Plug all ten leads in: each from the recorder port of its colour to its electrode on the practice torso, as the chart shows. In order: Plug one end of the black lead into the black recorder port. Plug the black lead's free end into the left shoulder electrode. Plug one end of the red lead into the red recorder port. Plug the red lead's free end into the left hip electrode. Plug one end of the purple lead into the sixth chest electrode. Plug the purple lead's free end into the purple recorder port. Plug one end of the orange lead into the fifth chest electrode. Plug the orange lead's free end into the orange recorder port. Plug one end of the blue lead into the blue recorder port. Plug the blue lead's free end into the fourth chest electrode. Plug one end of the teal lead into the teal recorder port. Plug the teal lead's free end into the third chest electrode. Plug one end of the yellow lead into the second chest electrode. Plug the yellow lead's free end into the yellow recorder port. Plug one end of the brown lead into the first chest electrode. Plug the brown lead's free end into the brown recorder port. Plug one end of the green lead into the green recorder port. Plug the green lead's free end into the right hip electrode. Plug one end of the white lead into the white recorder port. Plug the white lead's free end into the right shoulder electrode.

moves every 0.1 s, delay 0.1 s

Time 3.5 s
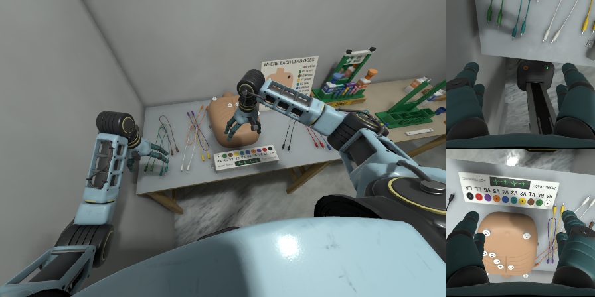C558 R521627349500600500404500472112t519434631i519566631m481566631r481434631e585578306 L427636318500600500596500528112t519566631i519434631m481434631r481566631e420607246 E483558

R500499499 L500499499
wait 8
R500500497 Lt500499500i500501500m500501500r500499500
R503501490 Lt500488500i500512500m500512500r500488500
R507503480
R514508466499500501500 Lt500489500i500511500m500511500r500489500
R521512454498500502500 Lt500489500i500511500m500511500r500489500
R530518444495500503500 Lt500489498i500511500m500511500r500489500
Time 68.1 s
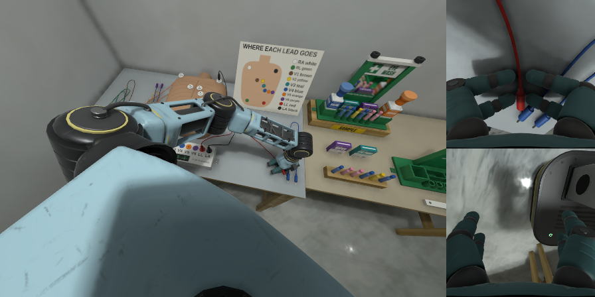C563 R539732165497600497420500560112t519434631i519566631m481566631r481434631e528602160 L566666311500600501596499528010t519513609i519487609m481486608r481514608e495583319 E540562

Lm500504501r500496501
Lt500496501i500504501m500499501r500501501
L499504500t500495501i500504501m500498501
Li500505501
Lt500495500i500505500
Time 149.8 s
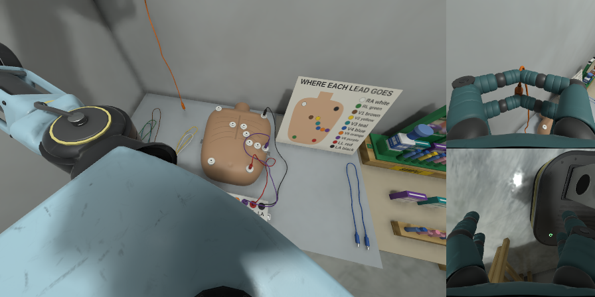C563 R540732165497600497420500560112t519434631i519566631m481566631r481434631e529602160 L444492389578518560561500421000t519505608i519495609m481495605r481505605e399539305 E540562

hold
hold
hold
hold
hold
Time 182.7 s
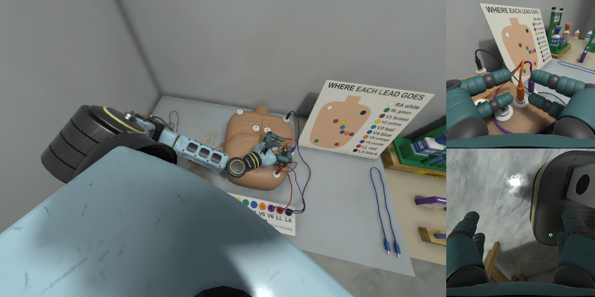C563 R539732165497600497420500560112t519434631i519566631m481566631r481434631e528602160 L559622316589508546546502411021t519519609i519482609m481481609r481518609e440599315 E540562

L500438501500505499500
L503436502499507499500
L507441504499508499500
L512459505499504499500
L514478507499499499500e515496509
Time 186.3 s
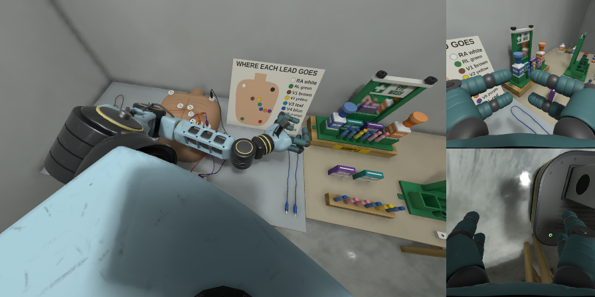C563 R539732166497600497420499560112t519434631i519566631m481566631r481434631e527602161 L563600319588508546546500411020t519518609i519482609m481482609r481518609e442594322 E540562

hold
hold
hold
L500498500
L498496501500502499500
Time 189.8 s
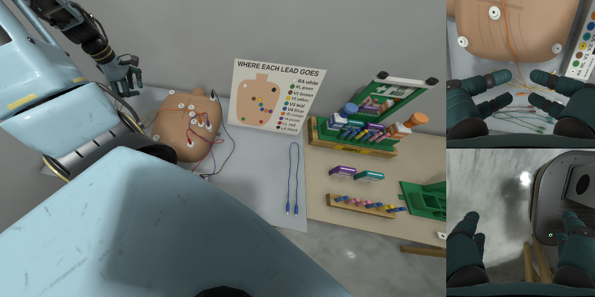C563 R540732165497600497420500560112t519434631i519566631m481566631r481434631e529602160 L418602360517599500497500400020t519518609i519482609m481482609r481518609e430495307 E540562

L426531502500500510500
L431534503500500508500
L440534503500500507500
L450532503
L463527503
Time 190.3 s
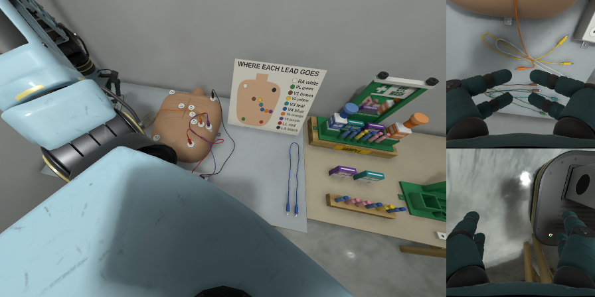C563 R540732165497600497420500560112t519434631i519566631m481566631r481434631e529602160 L391614361505600500497500400020t519518609i519482609m481482609r481518609e422507314 E540562

L474521502
L485514501501500502500
hold
hold
hold
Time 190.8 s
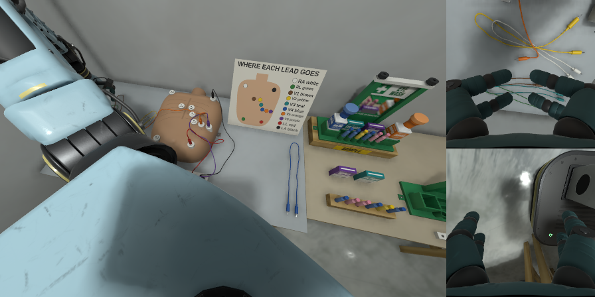C563 R540732165497600497420500560112t519434631i519566631m481566631r481434631e529602160 L382621362503600500497500400020t519518609i519482609m481482609r481518609e417515316 E540562

hold
hold
hold
L502499499
hold
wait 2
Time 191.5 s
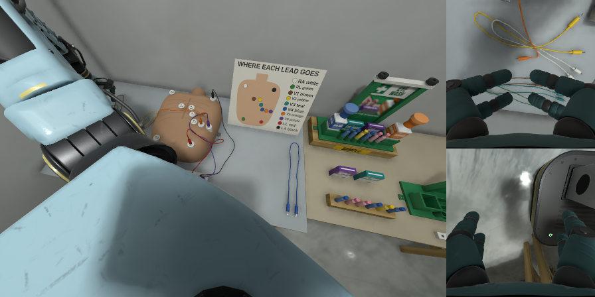C563 R540732165497600497420500560112t519434631i519566631m481566631r481434631e529602160 L382621362502600500497500400020t519518609i519482609m481482609r481518609e417515316 E540562

hold
L500499498499500498500
L498499496499500495500
L493499489499501487500
L489500481499502479500
L487500477499504472500
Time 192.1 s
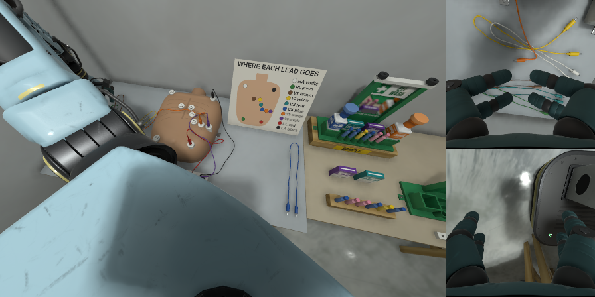C563 R540732165497600496420500560112t519434631i519566631m481566631r481434631e529602160 L381621360509600499496500400020t519518609i519482609m481482609r481518609e415517315 E540562

L487501478499506472500
L492503494499506485500
L498505512500504502500
L502511523501500518500
L504518524502496527500
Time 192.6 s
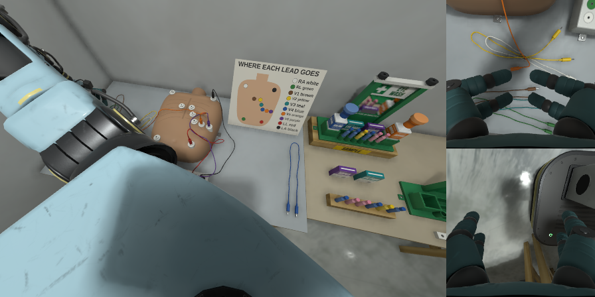C563 R540732165497600497420500560112t519434631i519566631m481566631r481434631e530602160 L378622357530595497491499400020t519518609i519482609m481482609r481518609e408528313 E540562

L504525518502495526500
L503529511502496520500
L502526506502497512500
L501520503
L501511501501499503500
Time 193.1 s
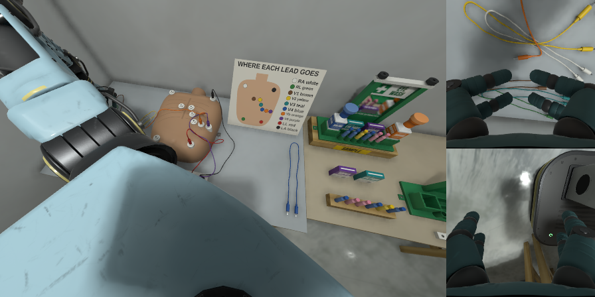C563 R540732165497600496420500560112t519434631i519566631m481566631r481434631e529602160 L378632363504600499496499400020t519518609i519482609m481482609r481518609e412526318 E540562

hold
hold
hold
hold
B501501500
L501499499 B509504500
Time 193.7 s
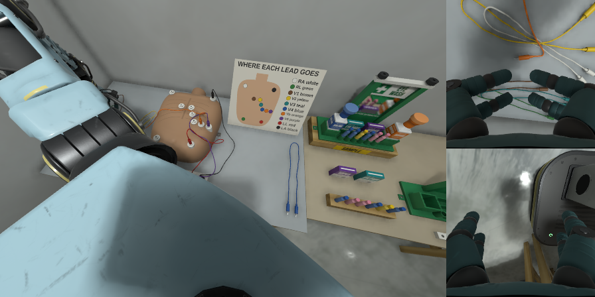C563 R540732165497600497420500560112t519434631i519566631m481566631r481434631e529602160 L378634363502600500496500400020t519518609i519482609m481482609r481518609e412527318 E540562

B521510501
B531515502
B531516502
B521511501
hold
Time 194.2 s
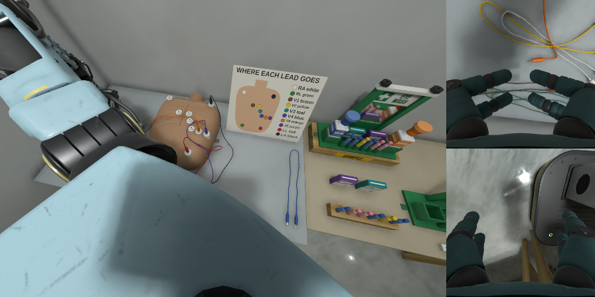C563 R540732165497600496420500560112t519434631i519566631m481566631r481434631e529602160 L378634363502600500496500400020t519518609i519482609m481482609r481518609e412527318 E540562

hold
hold
hold
hold
hold
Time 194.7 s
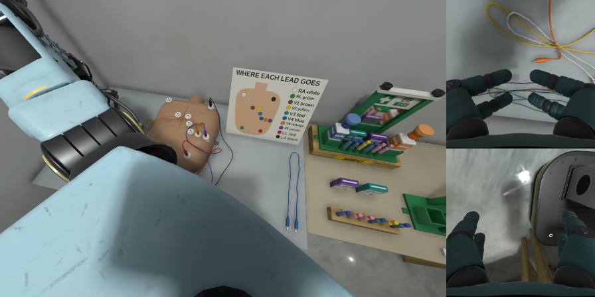C562 R540732166497600497420500560112t519434631i519566631m481566631r481434631e529602162 L378633363502600500496500400020t519518609i519482609m481482609r481518609e412527320 E540562

hold
hold
hold
hold
hold
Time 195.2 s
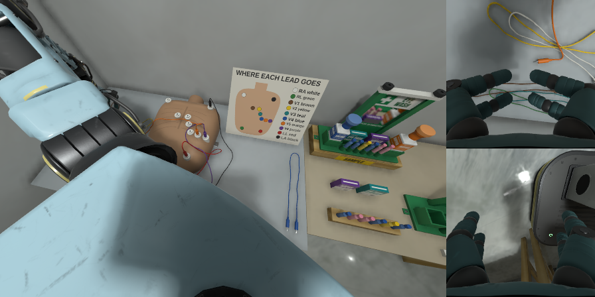C563 R540732165497600497420500560112t519434631i519566631m481566631r481434631e529602160 L378634363502600500496500400020t519518609i519482609m481482609r481518609e412527319 E540562

hold
R501502500 L501501500
R501508499e500508500 L501507499e500508500
R501517499e500517500 L501516499e500517500
R500527500e501526502 L501526499e499527500
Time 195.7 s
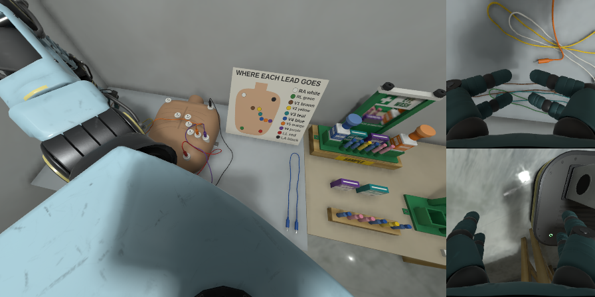C563 R540732165497600497420500560112t519434631i519566631m481566631r481434631e529602160 L378634363502600500496500400020t519518609i519482609m481482609r481518609e412527318 E540562

R500533500e503532504 L501532500e499532501
R500533500e503532504 L501532500e499533501
R501531500e502531502 L501530500e500531501
R501529500e500529500 L501528500e500529500
R501528500e499528499 L501527500e500529500
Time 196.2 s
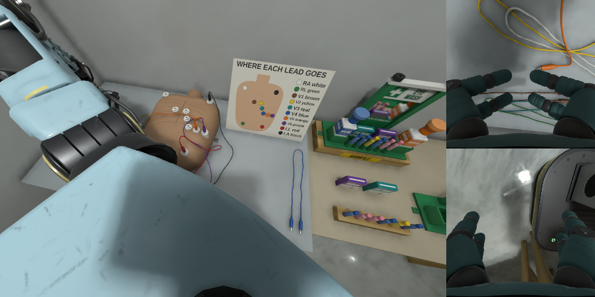C563 R540733165497600497420500560112t519434631i519566631m481566631r481434631e530603161 L378635363502600500496500400020t519518609i519482609m481482609r481518609e412528319 E540562

R500524500e496525496 L501523500e501526499
R500517499e495518495 L501515500e501518499
hold
L501502499
hold
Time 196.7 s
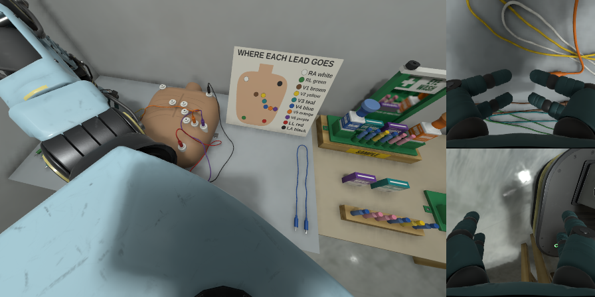C563 R540732165497600496420500560112t519434631i519566631m481566631r481434631e529602160 L378634363502600500496500400020t519518609i519482609m481482609r481518609e412527318 E540562

hold
hold
L500498500500504500500
L500497500500508500500
L501494500500516500500
L501492499500523500500
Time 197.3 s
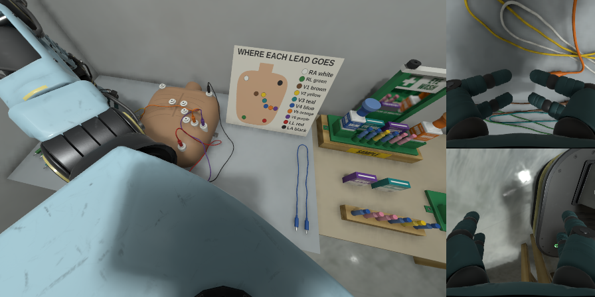C563 R540732165497600497420500560112t519434631i519566631m481566631r481434631e529602160 L378633363502600500493500400020t519518609i519482609m481482609r481518609e412527318 E540562

L501491498500530500500
L500491495500535500500
L500492490500537500500
L499493484500538500500
L498494476500538500500
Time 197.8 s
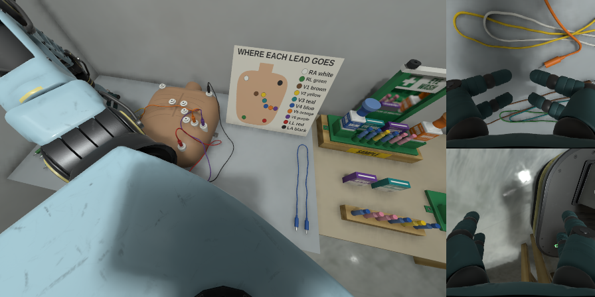C563 R540732165497600496420500560112t519434631i519566631m481566631r481434631e529602160 L378630362502600499457500410020t519518609i519482609m481482609r481518609e411524316 E540562

L497495470500539500500
L497496462500539500500
L496497457500539500500
L497498460500537500500
L498499467500536500500
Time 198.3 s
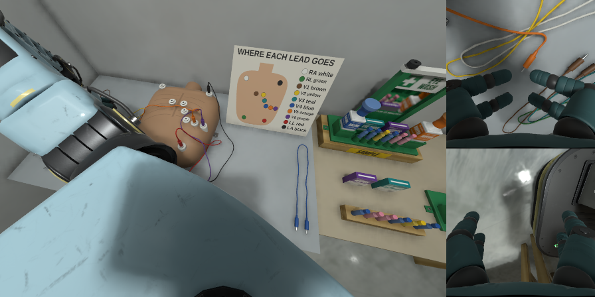C563 R540732165497600497420500560112t519434631i519566631m481566631r481434631e529602160 L376629350501600499418500443020t519518609i519482609m481482609r481518609e409518309 E540562

L499500479499532500500
L500500489499528500500
L501500496499521501500
L501499499500516501500
hold
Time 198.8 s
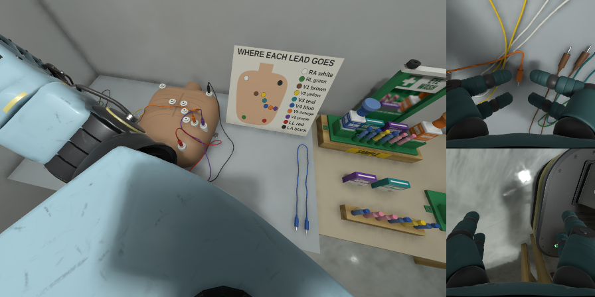C563 R540732165497600497420500560112t519434631i519566631m481566631r481434631e529602160 L376629342501600498402500481020t519518609i519482609m481482609r481518609e407516304 E540562

R501500500 L501499500500505500500
hold
hold
hold
L501500499494500499500i500501499m500501499r500499499e499506505
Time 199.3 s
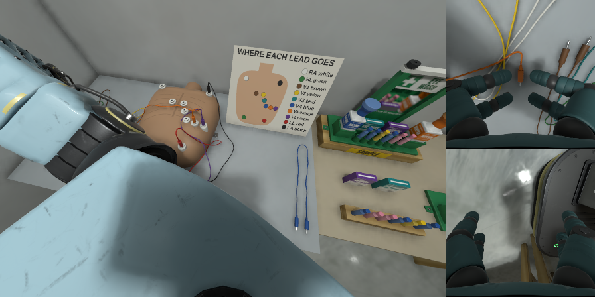C563 R540732165497600497420500560112t519434631i519566631m481566631r481434631e529602160 L376629342500600498401500490020t519518609i519482609m481482609r481518609e406516303 E540562

L502504498488500499500t500498499i500504498m500504498r500496498
L502522498482500498500t500499500i500501500m500501500r500499500
L502540499481500498500
L501544499482500499500
L501536499486500499500
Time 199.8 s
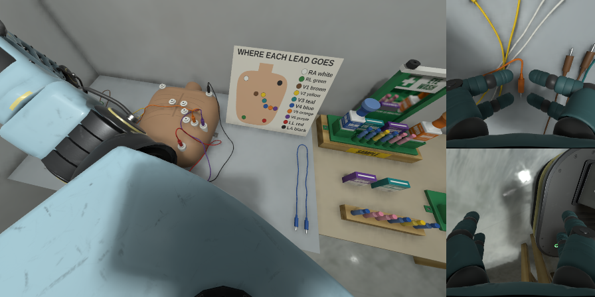C563 R540732165497600497420500560112t519434631i519566631m481566631r481434631e529602160 L376636341503598481401501490018t519517609i519483609m481483609r481517609e406523309 E540562

L502524499491500500500
L502516499
L501511499
L501508500t500495500i500505500m500505500r500495500
hold
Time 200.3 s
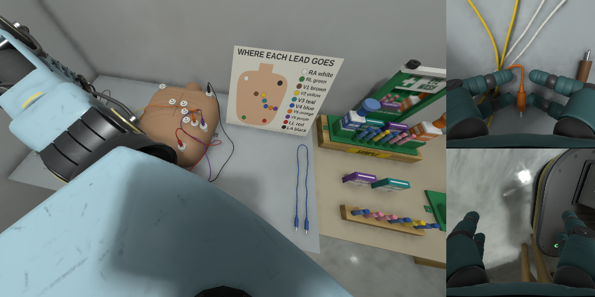C563 R540732165497600497420500560112t519434631i519566631m481566631r481434631e529602160 L376644341503596471401500490018t519517609i519483609m481483609r481517609e406536315 E540562

L501504500t500495500i500505500
Lt500495500i500505500m500504501r500496501
Lt500495500i500505500m500499501r500501501
Lt500495500i500505500
Lt500495500i500505500
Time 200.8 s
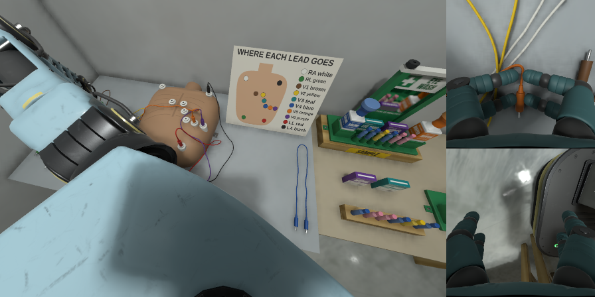C563 R540732165497600497420500560112t519434631i519566631m481566631r481434631e529602161 L375645341503596472401500490002t519509609i519491609m481488608r481512608e406536316 E540562

Lt500500499i500501499m500500501r500500501
L501502501499499500500t500499498i500502497m500503499r500497499
L499499505499494500500t500501499i500501498m500502500r500498500
L497496511499487500500t500498498i500503497m500504499r500496499
L494495517500480500500
L493496521500475500500t500499499i500501499m500503499r500498499
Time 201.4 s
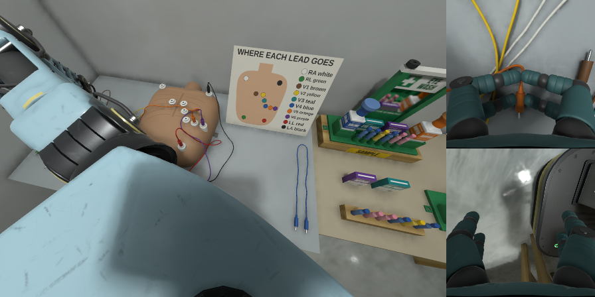C563 R540732165497600497420500560112t519434631i519566631m481566631r481434631e529602160 L375645342504596471401500485000t519507608i519493608m481488608r481512608e406537316 E540562

L492497523500472500500t500501501m500501500r500499500
L492499523500473500500i500500501
L493501520500477500500i500501500r500499499
L495502515501482500500i500500499
L497501510t500502500i500498500m500500499r500500499
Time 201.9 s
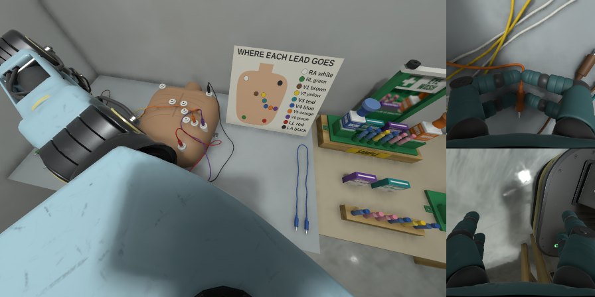C563 R540732165497600497420500560112t519434631i519566631m481566631r481434631e529602160 L372644350514595474412500453000t519508608i519493608m481488609r481512609e407548318 E540562

Lt500507500i500492500m500497500r500503500
Lt500510500i500490501m500495500r500506500
L501500500500499500500i500491501m500495501r500505501
hold
hold
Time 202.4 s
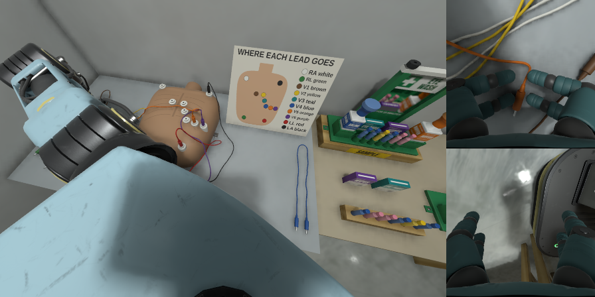C563 R540732165497600497420500560112t519434631i519566631m481566631r481434631e529602160 L371644353516596476417500445016t519516609i519485609m481484609r481516609e407553318 E540562

hold
L501499500r500502500
L501496500501500501500r500502501
L501492500503500503500m500498501
L501489500508500506500m500499500
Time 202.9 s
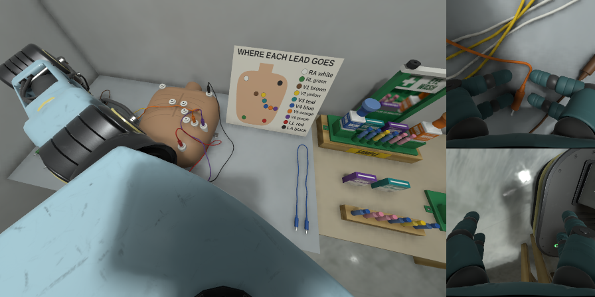C563 R540732165497600497420500560112t519434631i519566631m481566631r481434631e529602160 L371644353516596476417500444020t519518609i519482609m481483609r481518609e407553318 E540562

L502487500513500509500
L503488500517500511500r500499500
L504489500518500512500
L503492500514500509500
hold
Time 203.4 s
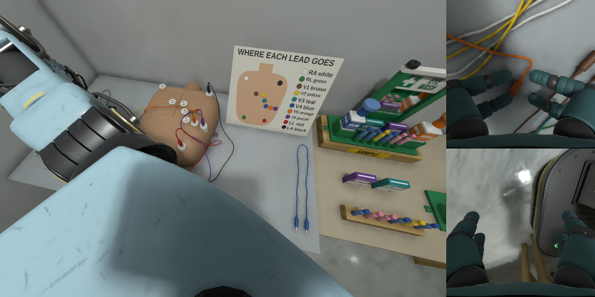C563 R540732165497600497420500560112t519434631i519566631m481566631r481434631e529602160 L371641354505599491417500445020t519518609i519482609m481482609r481518609e406535315 E540562

hold
hold
L501499500
hold
L502498500i500501499m500501499r500499499
L501495500i500501500m500501500r500500499
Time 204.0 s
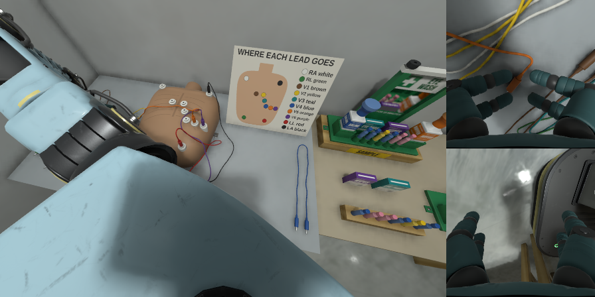C563 R540732165497600497420500560112t519434631i519566631m481566631r481434631e529602160 L372640354501600499417500445020t519518609i519482609m481482609r481518609e406530313 E540562

L501491500500502500500i500501500
L501485500500509500500i500500501
L501481500500517500500i500499500
L501478500500525500500e497487489
L501478499500530500500r500500501
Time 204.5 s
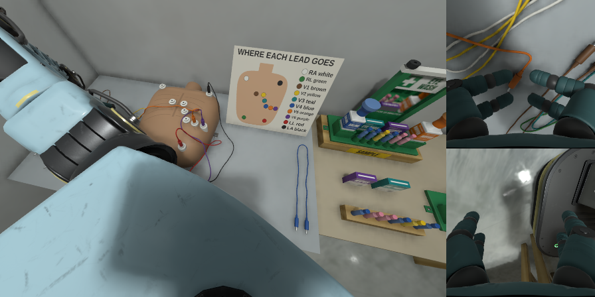C563 R540732165497600497420500560112t519434631i519566631m481566631r481434631e529602160 L372636354501600499413500451019t519518609i519483609m481483609r481518609e407528312 E540562

L501480499500532500500
L501483499500532500500
L501488499500529500500
L502494499500524500500
L502497499500519500500
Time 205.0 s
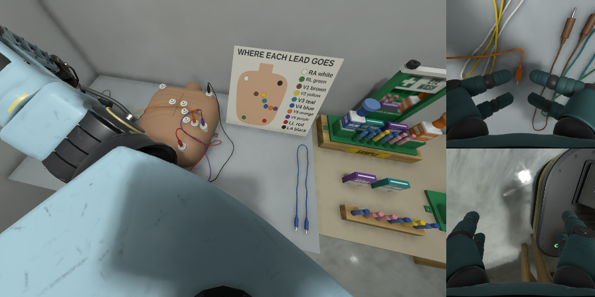C563 R540732165497600497420500560112t519434631i519566631m481566631r481434631e529602160 L372629354500600499401500489020t519518609i519482609m481483609r481518609e405523308 E540562

L502498499500513500500
L501499499500508500500
hold
hold
hold
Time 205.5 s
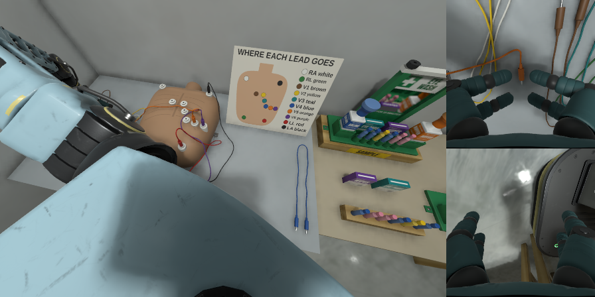C563 R540732165497600497420500560112t519434631i519566631m481566631r481434631e529602160 L372629354500600499400500507020t519518609i519482609m481483609r481518609e405523307 E540562

hold
L500508499500501501500
L500518499499502501500
L499535499
L499547499500502500500
L500544499
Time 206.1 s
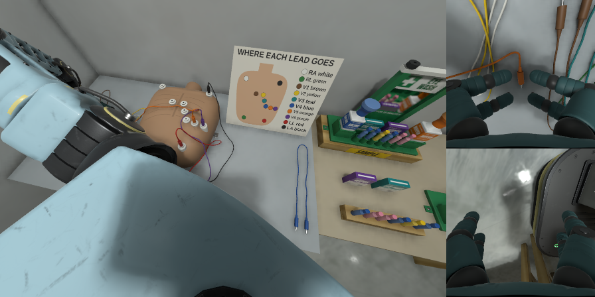C563 R540732165497600497420500560112t519434631i519566631m481566631r481434631e529602160 L372633353500600498400500509020t519518609i519482609m481483609r481518609e404526309 E540562

L500533499
L501521499
L501514499500500501500
hold
hold
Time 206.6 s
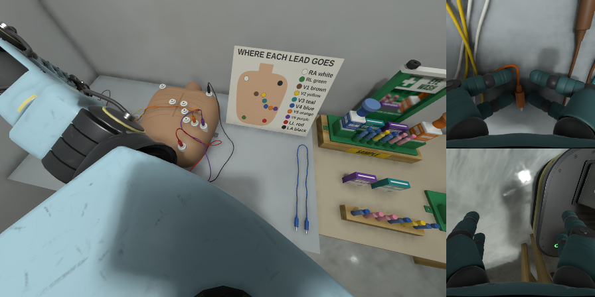C563 R540732165497600497420500560112t519434631i519566631m481566631r481434631e529602160 L371646353500600498401500510020t519518609i519482609m481483609r481517609e404536312 E540562

hold
Lt500496501i500505501m500504501r500496501
hold
Lt500495501i500505501m500504501r500496501
Lt500495500i500505500m500504501r500496501
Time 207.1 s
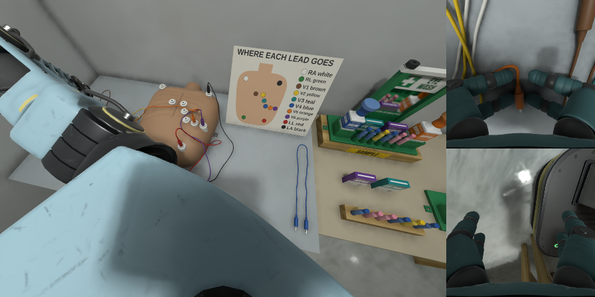C563 R540732165497600497420500560112t519434631i519566631m481566631r481434631e529602161 L371646353499600499400499510014t519515609i519485609m481485608r481515608e404536313 E540562

L502504500t500495500i500505500m500504501r500496501
Lt500495500i500505500m500499500r500501500
Lt500495500i500505500
Lt500495500i500505500
Lt500495500i500505500m500499501r500501501
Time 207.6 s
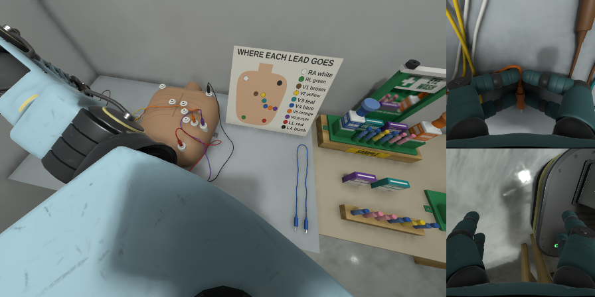C563 R540732165497600497420500560112t519434631i519566631m481566631r481434631e529602161 L371646354499600499400499510000t519508609i519492609m481487608r481513608e404536313 E540562

Lt500497500i500500501
Lt500497497i500506496m500506497r500494497
Lt500493493i500512490m500512492r500488492
Lt500490491i500516486m500516488r500484488
Li500515488m500514490r500486490
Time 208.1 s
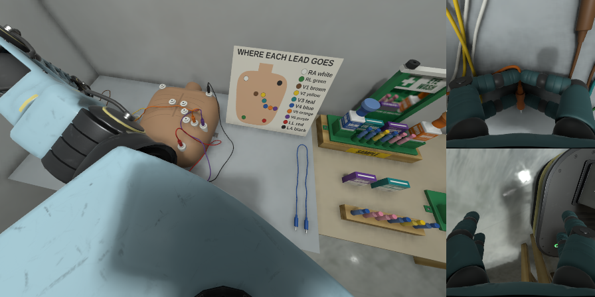C563 R540732165497600497420500560112t519434631i519566631m481566631r481434631e529602161 L371647353499600498400499510000t519506608i519493608m481489607r481512607e404536313 E540562

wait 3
L503492500
L504481500
L509463502
L515446503t500491493
L523434505
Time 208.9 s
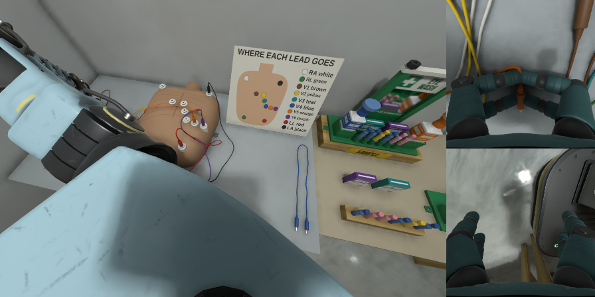C563 R540732165497600496420500560112t519434631i519566631m481566631r481434631e529602160 L372643353500600498400500510000t519505607i519495607m481489607r481511607e404532311 E540562

L529426507e513446480
L535423509e517447479
L538422509e521449478
L541423507e524452479
L544424505498500500500e527456479
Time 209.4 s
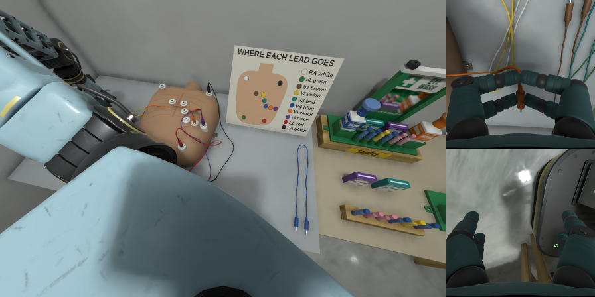C563 R540732165497600497420500560112t519434631i519566631m481566631r481434631e529602160 L382616356499600499400499510000t519505607i519495607m481489607r481511607e409512304 E540562

L548426502497500499500e528460479
L550428500495500499500e520468474
L551432497495500499500e510478471
L551435494494500500500e496490467
L552437490493500500500e487500469
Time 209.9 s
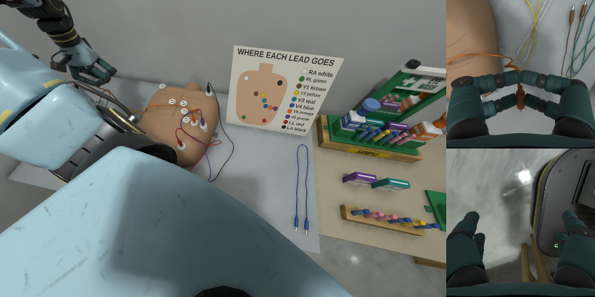C563 R540732165497600497420500560112t519434631i519566631m481566631r481434631e529602160 L400588357499600496400499510000t519505607i519495607m481489607r481511607e418496295 E540562

L555437488492500500500e482507474
L557437486492500500500e479513483
L559438484491500500500e479518494
L561439482491500500500e479522505
L561441480491500500500e486518513
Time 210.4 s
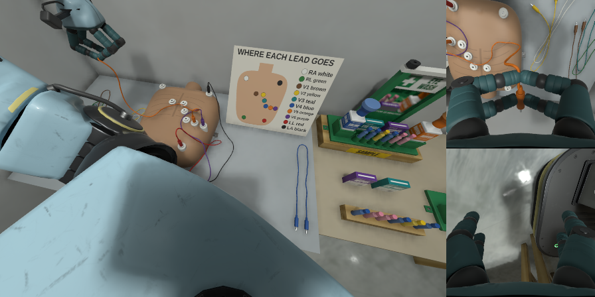C563 R540732165497600497420500560112t519434631i519566631m481566631r481434631e529602160 L421564353498599487401499510000t519505607i519495607m481489607r481511607e413498286 E540562

L563443477491500500500e499506516
L564446475491500501500e508498518
L567452470491500500500e514492518
L570459466490500500500e516492519
L570471460487500500500e517492520
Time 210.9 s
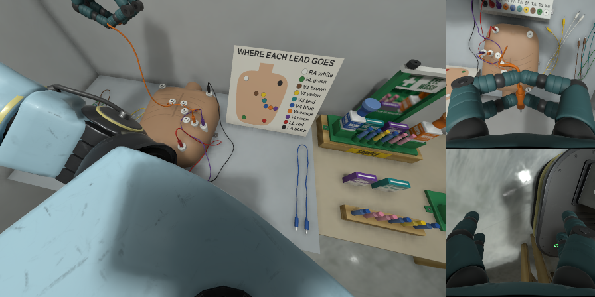C563 R540732165497600496420500560112t519434631i519566631m481566631r481434631e529602160 L444543345496597476401498510000t519505607i519495607m481489607r481511607e412500290 E540562

L568486455482500500500e523487516
L561507451475500501500e525488517
L553527449468498501500e523492521
L541543452465489499500
L529552456464478498500
